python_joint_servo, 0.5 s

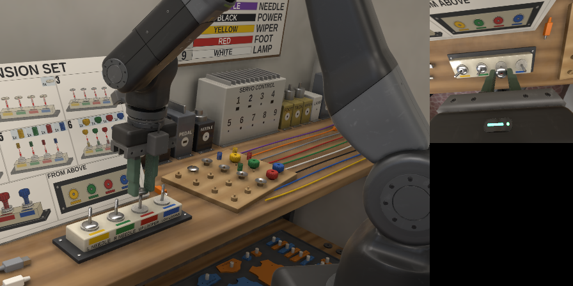R joints -50 40 97 0 43 18, 397 299 82, 0 0 -100, 53 -85 0, 26. Torso joints 462. Base. Camera -448 431 492, 90 -28 -34, -25 -96 11
arm.servo_j([-0.872, 0.697, 1.701, -0.003, 0.744, 0.313])
arm.gripper.move(0.026)
torso.move(0.462)
base.move(0.000, 0.000, 0.000)

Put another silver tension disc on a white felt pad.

arm.servo_j([-0.872, 0.724, 1.707, -0.003, 0.711, 0.313])
arm.gripper.move(0.014)
